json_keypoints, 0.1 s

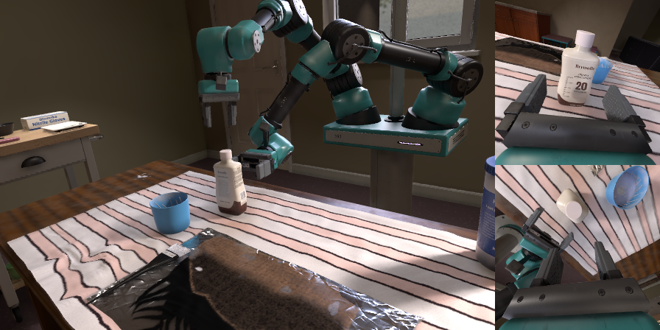R 810 -128 240, 12 2 -99, 90 -43 10, 54. L 775 -94 101, 99 17 0, 17 -99 0, 94. Camera 1365 535 394, -66 -69 -31, -69 71 -10
{"right": {"points": [796.0, -130.3, 359.0, 777.2, -112.3, 236.2, 843.5, -144.3, 243.6]}, "left": {"points": [656.9, -114.7, 100.6, 784.9, -150.2, 100.7, 765.3, -37.9, 100.3]}}

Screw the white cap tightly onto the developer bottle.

{"right": {"points": [792.6, -133.7, 362.0, 773.8, -115.8, 239.2, 840.1, -147.7, 246.6]}, "left": {"points": [651.0, -116.0, 100.6, 779.1, -151.1, 100.7, 759.2, -38.9, 100.3]}}
